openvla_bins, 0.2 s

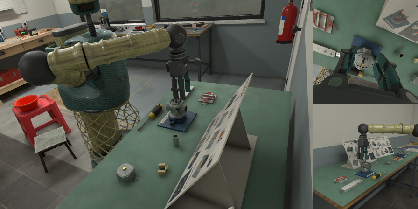R 106 -54 883, 17 85 50, -41 52 -75, 56. Camera 574, -13 -85 -51

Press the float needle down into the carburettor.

124 122 135 114 97 76 127
